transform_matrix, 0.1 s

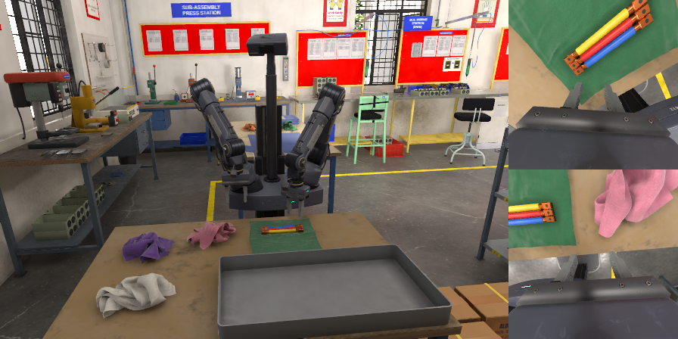R 319 -196 114, 0 0 -100, 0 -100 0, 61. L 354 45 58, 0 0 -100, -66 -75 0, 42. Base. Camera 1583 -213 665, -95 7 -32, 8 100 -3
right matrix: 1.000 -0.003 -0.004 0.319 -0.003 -1.000 0.000 -0.196 -0.004 0.000 -1.000 0.114; gripper: 0.061
left matrix: 0.752 -0.660 0.003 0.354 -0.660 -0.752 0.002 0.045 0.001 -0.003 -1.000 0.058; gripper: 0.042
base: 0.000 0.000 0.000

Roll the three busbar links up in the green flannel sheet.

right matrix: 1.000 -0.003 0.003 0.319 -0.003 -1.000 -0.003 -0.178 0.003 0.003 -1.000 0.106; gripper: 0.057
left matrix: 0.850 -0.527 0.001 0.346 -0.527 -0.850 0.003 0.056 0.000 -0.003 -1.000 0.057
